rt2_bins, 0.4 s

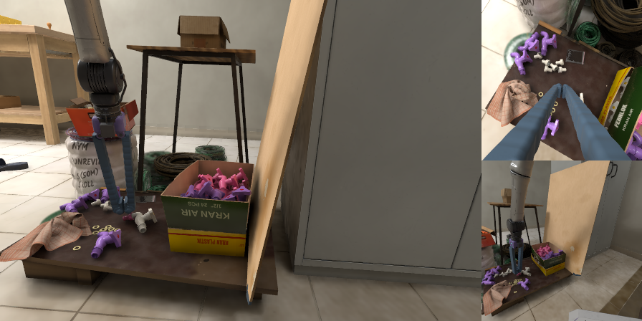R 754 -472 158, 17 -11 -98, -44 -90 2, 0. Camera -67 -225 560, 71 -65 -29, -67 -74 4

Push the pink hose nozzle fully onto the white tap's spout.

0 132 125 119 129 127 120 255
